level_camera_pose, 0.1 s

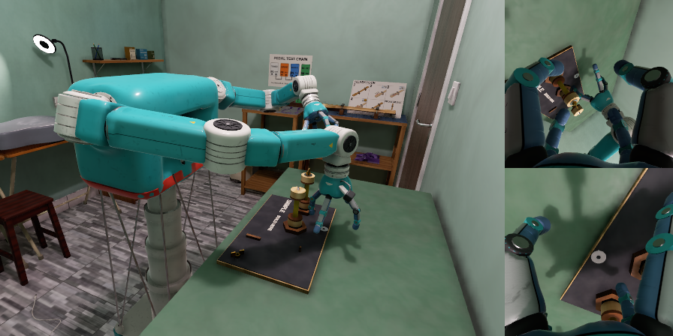R 229 409 672, 6 100 -3, -77 7 64, 109, tips 0 -61 123, 92 0 112, 0 62 123, -96 0 108. L 250 261 943, 28 72 -64, 96 -18 21, 77, tips 0 45 123, 45 0 123, 0 -45 123, -44 0 123. Base. Camera 469, 1 37 93, 100 -3 0
R557602418506600497423507564109t500500500i500500500m500500500r500500500 L563565486528572436596482521077t500500500i500500500m500500500r500500500 B500500500

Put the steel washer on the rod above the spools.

R554606422501600500433501574094t500506500i504500496m500489500 L562565486528572436596482521077t500499500i501500500
